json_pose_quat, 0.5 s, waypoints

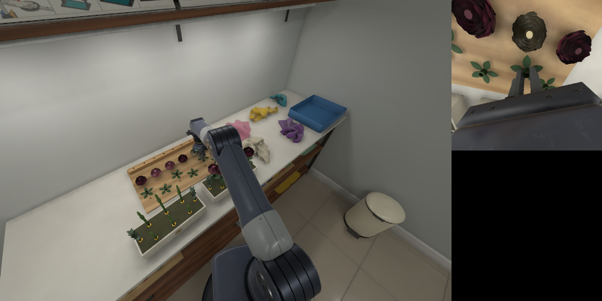R 677 205 50, 0 0 -100, 91 -42 0, 15. Base. Camera 22 145 774, 68 -8 -72, -11 -99 0
{"arm": {"position": [0.677, 0.205, 0.050], "rotation": [0.001, 0.843, 0.538, -0.002], "gripper": 0.015}, "base": [0.000, 0.000, 0.000]}

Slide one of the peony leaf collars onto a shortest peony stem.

{"arm": {"position": [0.532, 0.270, 0.176], "rotation": [0.002, 0.903, 0.430, -0.002], "gripper": 0.000}}
